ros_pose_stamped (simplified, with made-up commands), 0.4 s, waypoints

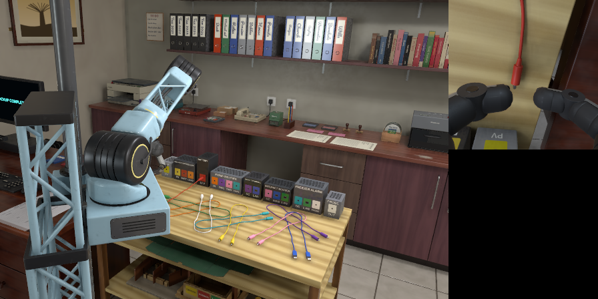R 265 786 862, -6 5 -100, -78 62 8, 20, tips 0 -23 157, 30 124 157, 0 20 160, -30 124 157. Base. Camera -9 -986 1565, 33 89 -31, 94 -34 4
pose: {position: {x: 0.2648, y: 0.7864, z: 0.8616}, orientation: {x: 0.432, y: -0.901, z: -0.039, w: 0.017}}
gripper: {position: 0.0195}
thumb: {thumb_x: 0.0000, thumb_y: -0.0226, thumb_z: 0.1575}
index: {index_x: 0.0303, index_y: 0.1243, index_z: 0.1572}
middle: {middle_x: 0.0000, middle_y: 0.0202, middle_z: 0.1600}
ring: {ring_x: -0.0303, ring_y: 0.1242, ring_z: 0.1572}
base: {forward: 0.0000, left: 0.0000, turn_left: 0.000}

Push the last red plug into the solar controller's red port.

pose: {position: {x: 0.2565, y: 0.7754, z: 0.8308}, orientation: {x: 0.416, y: -0.909, z: -0.039, w: 0.017}}
gripper: {position: 0.0153}
thumb: {thumb_x: 0.0000, thumb_y: -0.0196, thumb_z: 0.1575}
index: {index_x: 0.0303, index_y: 0.1246, index_z: 0.1569}
middle: {middle_x: 0.0000, middle_y: 0.0172, middle_z: 0.1595}
ring: {ring_x: -0.0303, ring_y: 0.1245, ring_z: 0.1570}
